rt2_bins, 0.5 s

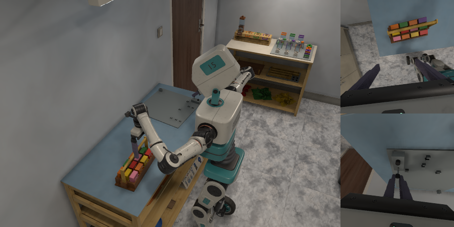R 447 -602 79, 68 -19 -71, 26 97 0, 14. L 330 400 377, 0 0 -100, 0 -100 0, 128. Base. Camera -336 1330 1481, 37 -70 -61, -89 -45 -2

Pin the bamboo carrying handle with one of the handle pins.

0 133 190 174 140 167 98 238 128 128 128 128 128 128 0 128 128 128
